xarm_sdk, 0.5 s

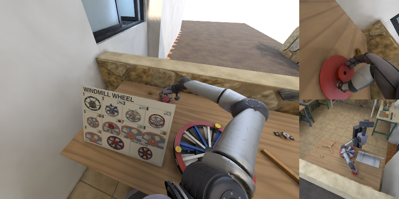R 526 -355 24, 0 0 -100, 86 50 0, 47, tips 13 10 104, 20 69 105, 5 70 105, -8 34 55. Base. Head -26 46. Camera 124 -38 540, 63 -30 -72, -43 -90 0
arm.set_servo_cartesian([525.5, -355.3, 24.3, -179.9, -0.1, 120.2])
arm.set_gripper_position(495)
arm.move_thumb(12.8, 9.9, 104.2)
arm.move_index(20.2, 68.5, 105.1)
arm.move_middle(4.8, 70.2, 105.1)
arm.move_ring(-8.1, 33.6, 55.5)
base.move(0.0, 0.0, 0.0)
head.move(-25.7, 45.7)

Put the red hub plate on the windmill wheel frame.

arm.set_servo_cartesian([525.4, -354.9, 18.1, -180.1, 0.1, 120.2])
arm.set_gripper_position(310)
arm.move_thumb(12.8, 18.1, 104.2)
arm.move_index(20.2, 58.3, 105.2)
arm.move_middle(5.8, 59.9, 105.1)
arm.move_ring(-8.1, 33.6, 55.6)
base.move(0.0, -0.1, 0.0)
head.move(-25.6, 45.7)
